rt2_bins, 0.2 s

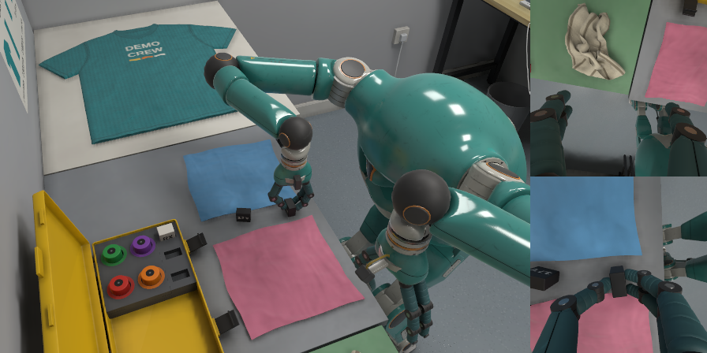R 352 -92 815, -1 -5 -100, -97 25 0, 15, tips 0 -17 145, 12 15 147, -12 16 146. L 415 312 1012, 0 0 -100, 0 -100 0, 126, tips 0 75 145, 12 -74 147, -12 -74 147. Base. Camera 790 581 1689, -34 -63 -70, -88 48 0

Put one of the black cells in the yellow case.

0 130 128 138 128 128 128 254 128 128 128 128 128 128 128 128 128 128 128 128 128 128 128 0 128 128 128 128 128 128 128 128 128 128 128 128
